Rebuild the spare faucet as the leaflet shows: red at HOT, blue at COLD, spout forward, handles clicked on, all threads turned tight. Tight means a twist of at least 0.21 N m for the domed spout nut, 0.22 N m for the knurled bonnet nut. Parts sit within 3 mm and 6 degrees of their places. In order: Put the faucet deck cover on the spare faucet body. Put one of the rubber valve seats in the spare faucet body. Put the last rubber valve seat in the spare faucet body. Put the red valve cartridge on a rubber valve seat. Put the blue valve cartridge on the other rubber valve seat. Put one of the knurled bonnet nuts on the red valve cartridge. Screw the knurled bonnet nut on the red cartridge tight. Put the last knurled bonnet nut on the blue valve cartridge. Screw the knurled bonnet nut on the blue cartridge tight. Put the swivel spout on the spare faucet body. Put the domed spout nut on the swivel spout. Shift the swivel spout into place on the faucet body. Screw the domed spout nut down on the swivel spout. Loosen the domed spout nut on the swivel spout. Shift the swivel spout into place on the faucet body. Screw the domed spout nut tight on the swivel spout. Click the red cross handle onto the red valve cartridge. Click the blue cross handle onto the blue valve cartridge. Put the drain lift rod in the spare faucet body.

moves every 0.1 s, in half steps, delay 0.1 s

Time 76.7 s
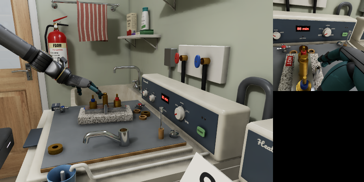C514 R451548440521580556594499467081t513490603i519587605m505588605e370470373

hold
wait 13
R496500477494510504500t500508502i501497501m500498500
R489504454489520507500t500513502i501491501m500492500
R482508432483530511500t500514501i500489500m500489500
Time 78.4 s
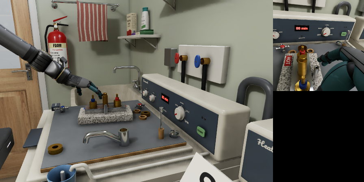C514 R451548438522581554593499464081t513493604i520586605m505588606e370470373

R478510420479536516500i500492499m500489500
R477512413476538519500t500502500m500496500
R475514410475540521500t500502500i500501499m500495500
R476514408477540521500t500503500i500501500m500499500
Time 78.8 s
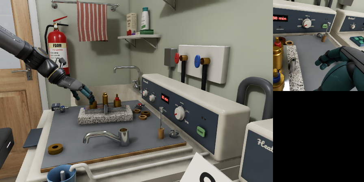C514 R448550425524588541585501447061t513503605i520575605m505577606e367470369

R476516408479540522500t500508500i500498501m500498500
R477516406479540522500t500499500i500499500
R479518407480540525500t500504500i500496500m500496500
R479518407482540525500t500497500i500499500m500498500
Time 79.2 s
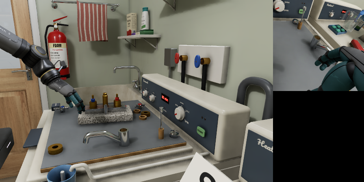C514 R444553411521594526572503430055t513507605i520574606m505575606e365470367

R479520407484540526500
R479522407486540527500
R481524408486540527500
R482530410488540527500
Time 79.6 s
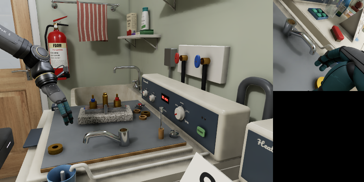C514 R441556395512598514554505416056t513506605i520574606m505573606e365470367

R483534417490536528500
R487542436492530523500
R491544456494522517500
R496534475
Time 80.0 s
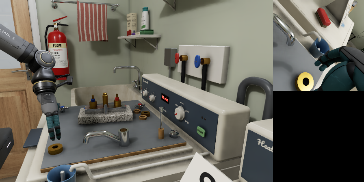C514 R438562383500600508536507407056t513505605i520574606m505573606e368470369

hold
hold
hold
hold
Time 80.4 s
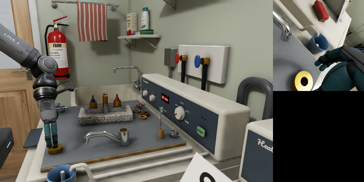C514 R437565381498600506532507406056t513505605i520574606m505573606e371470372

hold
hold
hold
R502502501
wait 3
R502518501
R504536501
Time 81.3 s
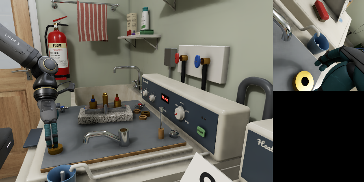C514 R437565381498600506533507406056t513505605i520574606m505573606e372470372

R504546501
R502544501
R500530500
hold
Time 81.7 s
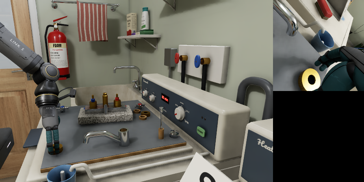C514 R438571381498600506532507406056t513505605i520574606m505573606e375471375

R501506498
hold
R501502498502500501500
Ri500500499
Rm500501500
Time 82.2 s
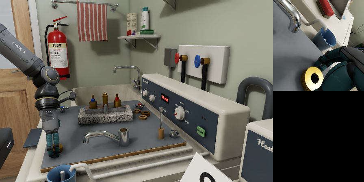C514 R437573381498600506533506406056t513505605i520574606m505573605e376471376

Rt500501500i500499500m500497500
R502502501t500503500i500494500m500495500
hold
Rt500503500m500495500
Rt500503500i500495500m500495500
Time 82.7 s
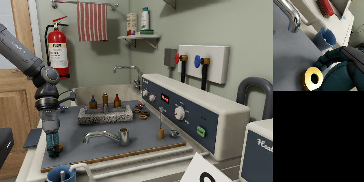C514 R437573381498600506533507406051t513507605i520569605m505572605e376471376

Rt500503499i500495500
R502502501t500504500i500495500m500495500
Rt500504500i500495500m500495500
Rt500504500i500495500
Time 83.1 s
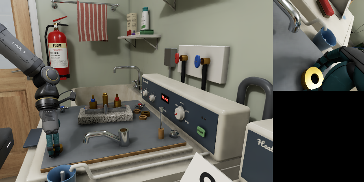C514 R437573381498600506533507406043t513511604i520564605m505569605e376471376

Rt500501500i500501500m500495500
Rt500499500i500501500m500495500
Rm500495500
Rm500495500
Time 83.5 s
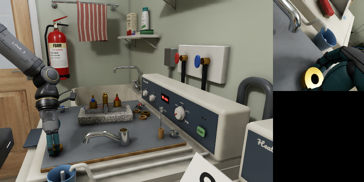C514 R438573381498600506533507406040t513512605i520563605m505565605e376471376

Rm500495500
Rt500501500m501500500
Rt501509499i500496499m500498499
Rt501516498i499493499m500494498
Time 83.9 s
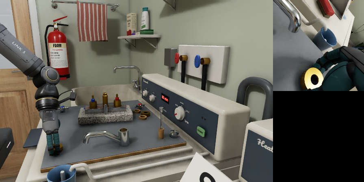C514 R438573381498600506533507406039t513511605i520563605m506562605e376471376

Rt501520496i499490498m499491497
R502498501
R503486503500498500500t501519496i499489498m500489497
R505472508500494500500t501518496
